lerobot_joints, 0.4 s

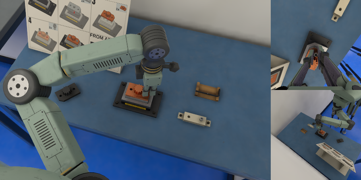R joints -67 105 68 115 66 103 1, 621 44 93, 0 0 -100, -81 -58 0, 10. Torso joints 569. Base. Camera 246 -97 796, 44 22 -87, 48 -88 1
{"j1.pos": -67.3, "j2.pos": 105.2, "j3.pos": 67.5, "j4.pos": 115.2, "j5.pos": 66.3, "j6.pos": 102.8, "j7.pos": 0.5, "grip.pos": 9, "t1.pos": 568.6, "forward.pos": 0.0, "left.pos": 0.0, "turn_left.pos": 0.0}

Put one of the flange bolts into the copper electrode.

{"j1.pos": -67.3, "j2.pos": 105.1, "j3.pos": 67.7, "j4.pos": 115.2, "j5.pos": 66.5, "j6.pos": 102.8, "j7.pos": 0.7, "grip.pos": 21, "t1.pos": 568.4, "forward.pos": 0.0, "left.pos": 0.0, "turn_left.pos": 0.0}
